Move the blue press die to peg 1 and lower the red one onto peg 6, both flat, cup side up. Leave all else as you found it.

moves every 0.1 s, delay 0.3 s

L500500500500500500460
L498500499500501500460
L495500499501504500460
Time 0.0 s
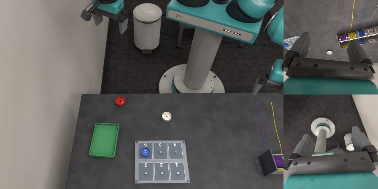C556 R472631416500600500411500546094 L595629335500600500589500454094

L490500498501509499464
L484500496502513499500
L480501495503516498500
L479501494503518498500
L478501494502519498500
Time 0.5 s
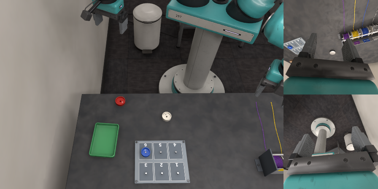C556 R472631416500600500411500546094 L592629334501600501584500446060

L478501494502519498500
L478502494502518497500
L479502494502518497500
L479502494502518497500
L479502494501518498500
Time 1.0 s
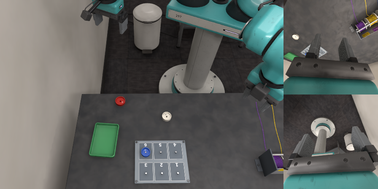C556 R472631416500600500411500546094 L580630332506600505561500421046

L479503494501518498500
L479503493501518497500
L478504493501518496500
L479503494501518497500
L479504494500518497500
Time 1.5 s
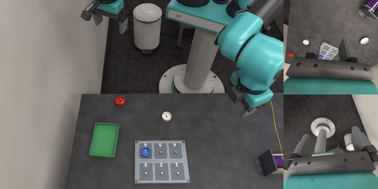C556 R472631416500600500411500546094 L568631328512599504530500405046

L479504493500518497500
L478504493500519497500
L480504493500518497500
L479505493499518497500
L478506493499518497500
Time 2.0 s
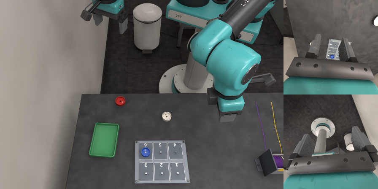C556 R472631416500600500411500546094 L556633325519598500496501400046

L479505493499518497500
L479505493499518497500
L479506493498518497500
L478507493498519497500
L479507493498518497500
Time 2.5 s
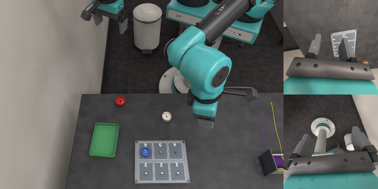C556 R472631416500600500411500546094 L545635321524597491463501407046

L479507493498518498500
L479507493498518498500
L478507493497518498500
L479508493497518498500
L479509493497519498500
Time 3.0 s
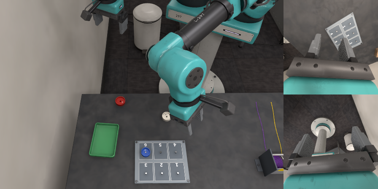C556 R472631416500600500411500546094 L533639318523595479433500426046

L479510492497518498500
L479510492497518499500
L479511493497519499500
L479510494497519499500
L479512494497518499500
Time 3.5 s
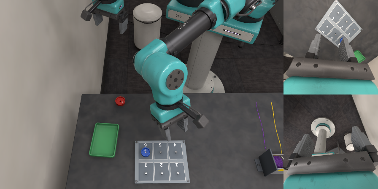C556 R472631416500600500411500546094 L522644314518593467412501453046

L480513494496518499500
L481514494496518500500
L482515494497518500500
L484516494497518500500
L484518495497519501500
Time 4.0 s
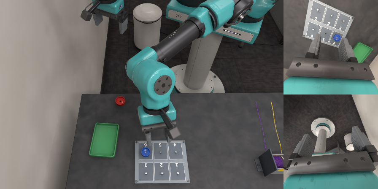C556 R472631416500600500411500546094 L511650311507590457401501486046

L488517496497517501500
L491518498497516501500
L495514499498512501500
L498510499499508501500
L499505499499504500500
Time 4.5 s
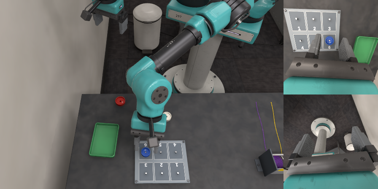C556 R472631416500600500411500546094 L503659309491588453402500519046

hold
L500500501
hold
L500500500
hold
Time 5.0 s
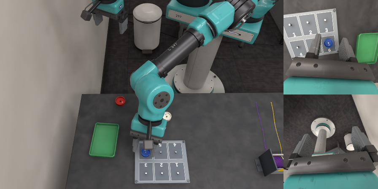C556 R472631416500600500411500546094 L502663308486587452404500529046

hold
L500503500
L500507500500501501500
L500513500
L501518500
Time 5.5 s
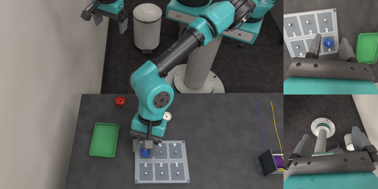C556 R472631416500600500411500546094 L502663309486587452404500529046

L500520500
L500516500
L500511500
L500507500
L500504500
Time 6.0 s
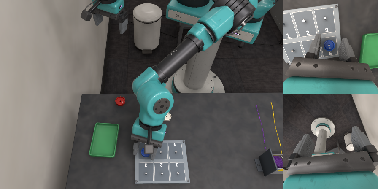C556 R472631416500600500411500546094 L502671309485587452405500530046

L500501500
hold
hold
L500500500500500500474
hold
hold
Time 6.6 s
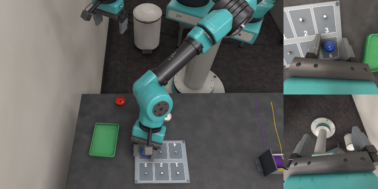C556 R472631416500600500411500546094 L502674309485587452405500530046

hold
hold
L500498500
L500494500
L499487500
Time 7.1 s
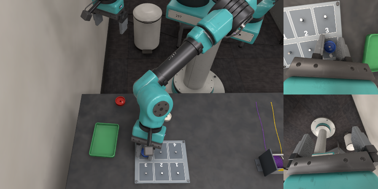C556 R472631416500600500411500546094 L502674309485587452405500530030

L499481500
L503478498
L509480495
L518484488
L530487480
